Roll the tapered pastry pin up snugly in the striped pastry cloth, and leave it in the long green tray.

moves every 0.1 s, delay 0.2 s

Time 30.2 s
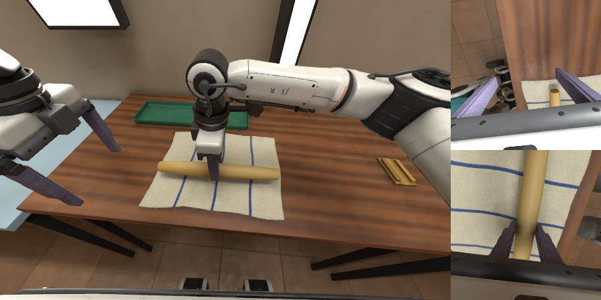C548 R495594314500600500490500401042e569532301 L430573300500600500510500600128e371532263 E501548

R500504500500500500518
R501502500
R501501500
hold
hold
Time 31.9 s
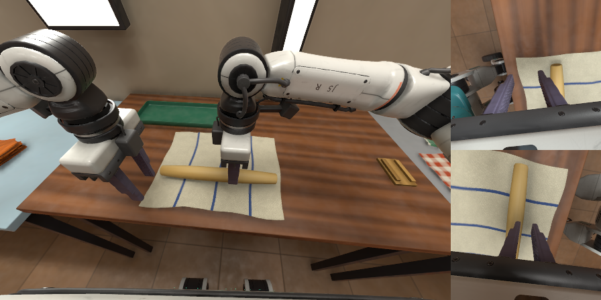C548 R508588304500600501489501401024e583530298 L455585298499600500510500599045e384535282 E501548

R512518482 L512520500
R507520489 L504518500
R504516494 L500513500
R502510496 L500509500
R501505498
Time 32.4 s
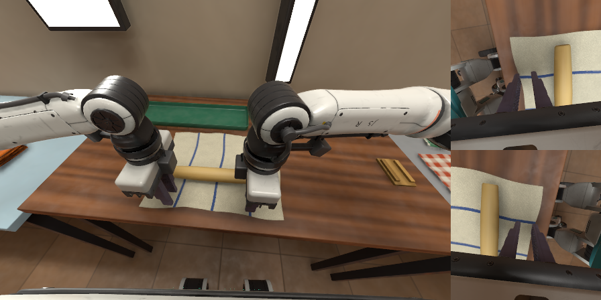C548 R517596291500600500489500401024e592534295 L466596296500600500510500600024e392540289 E501548

hold
hold
hold
R500501500 L499502500
R500504500 L500505500
R500506500 L500506500
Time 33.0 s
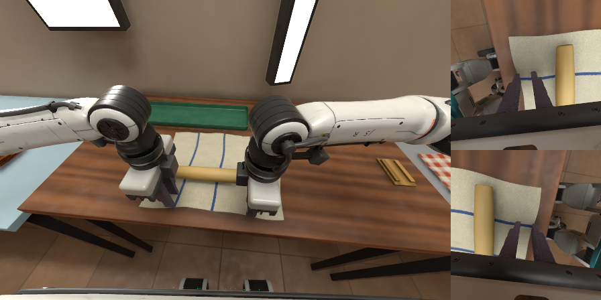C548 R518599290500600500489500401024e593536294 L466599296500600500510500599024e392541288 E501548

R500507500 L500506501
R500506499 L500505501
R500504499 L500504500
R500502500 L500503500
L500503500
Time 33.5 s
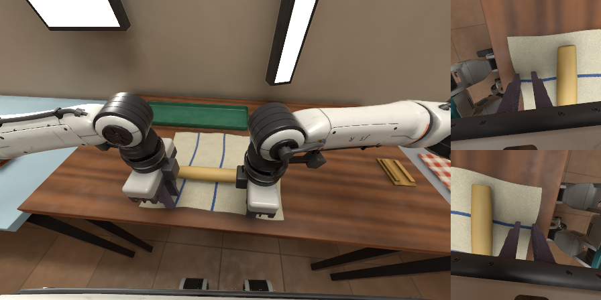C548 R518602290500600500489500401024e593537294 L466602297500600500510500599024e392543288 E501548

R500501501
hold
R500500500
hold
hold
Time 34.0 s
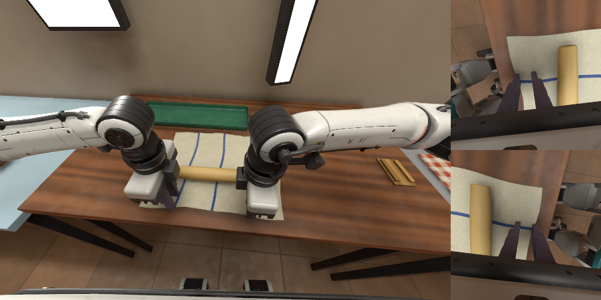C548 R518603290500600500489500401024e593538294 L466603297500600500510500599024e392543288 E501548

R500501500 L500502500
R499503500 L499503500
R499503500 L499504500500501500500
R499504500
hold
R500503500 L499503500
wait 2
R499502500
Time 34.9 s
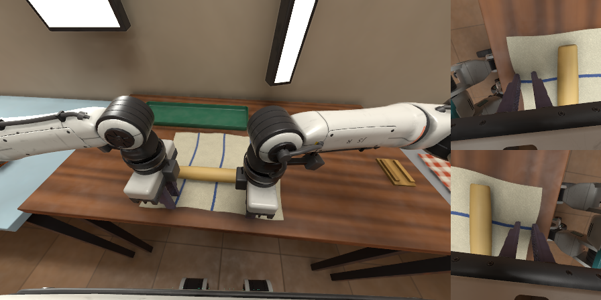C548 R518603290500600500489500401024e593538295 L466603297500600500511500599024e391543288 E501548

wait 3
R500503500
R500503500500499500490 L499504500501499500490
R500503500500499500490 L499504500501499500490
R500503500500500500490 L499504500500500501490
R500503501500500500492 L499504500500500501492
R500503501500500500493 L499504501500500500493
R500503500500500499493 L499504501500500500493
